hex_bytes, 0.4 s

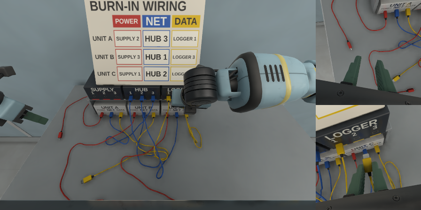R 103 372 333, 5 86 51, 100 0 -9, 16. L -382 343 249, 10 95 30, 94 1 -34, 30. Base. Head 0 48. Camera 546, 0 74 67, 100 0 0

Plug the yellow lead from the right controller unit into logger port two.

88973C9AA8737EA715FFC800800800800800800BA2800800800800800
